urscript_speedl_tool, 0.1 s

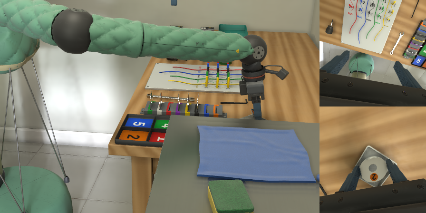R 301 569 1258, 17 98 -3, -15 0 -99, 64. L 55 288 1655, 0 100 0, -6 0 -100, 110. Camera 606, 0 39 92, 100 -1 0

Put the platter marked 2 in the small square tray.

speedl(in_tool([-0.014, 0.001, 0.026, 0.00, 0.00, 0.00]), a=5) # right
rq_move(115) # right
speedl(in_tool([0.000, 0.001, 0.000, 0.00, 0.00, 0.00]), a=5) # left
rq_move(0) # left
